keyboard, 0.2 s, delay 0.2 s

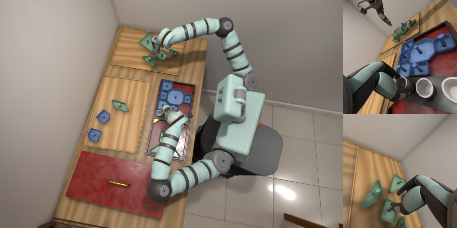R -61 850 673, 0 100 -1, -52 1 85, 13, tips 13 21 104, 13 57 106, 6 36 62. L 8 916 303, 0 100 0, 53 0 -85, 16, tips 13 -19 104, 12 -58 105, 5 -38 54. Base. Camera 978, 3 95 31, 100 -3 0

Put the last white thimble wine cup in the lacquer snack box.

L> d1 f3 s1 l1 x15
